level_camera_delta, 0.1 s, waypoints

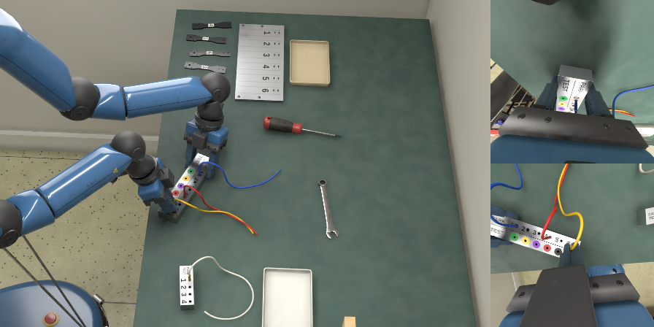R -147 1556 1123, 35 94 1, 3 0 -100, 4. L -82 1592 1264, -16 93 -33, 90 0 -44, 50. Camera 1610, 1 78 63, 100 -2 0

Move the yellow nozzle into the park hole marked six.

R501503501500500499496 L499508500500500500490
